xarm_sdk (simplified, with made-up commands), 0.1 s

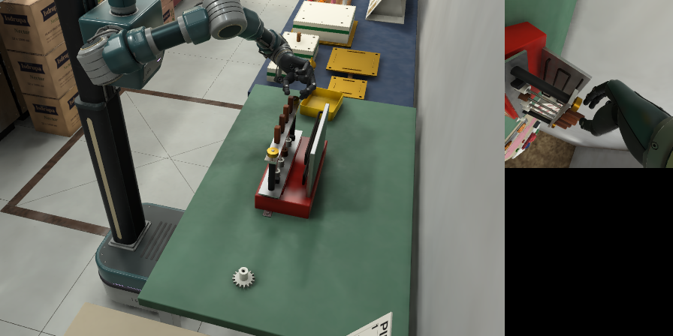R 545 17 220, 0 -99 -12, 100 0 0, 27, tips 15 26 124, 24 68 125, 6 68 125, -10 40 67, -21 39 59. Base. Camera 733 -1131 918, -20 74 -65, 96 27 1
arm.set_servo_cartesian([544.9, 16.6, 220.0, 179.4, 83.3, 89.6])
arm.set_gripper_position(236)
arm.move_thumb(15.0, 26.1, 124.5)
arm.move_index(23.6, 67.7, 125.5)
arm.move_middle(6.0, 67.8, 125.3)
arm.move_ring(-9.8, 40.1, 66.6)
arm.move_little(-21.1, 39.2, 59.2)
base.move(0.0, 0.0, 0.0)

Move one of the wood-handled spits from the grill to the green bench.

arm.set_servo_cartesian([543.1, -6.7, 217.5, 179.4, 83.3, 89.1])
arm.set_gripper_position(233)
arm.move_thumb(15.1, 25.9, 124.5)
arm.move_index(23.8, 67.2, 125.7)
arm.move_middle(6.0, 67.4, 125.5)
arm.move_ring(-9.9, 40.1, 65.6)
arm.move_little(-20.8, 39.2, 59.2)
base.move(0.1, -0.1, 0.0)
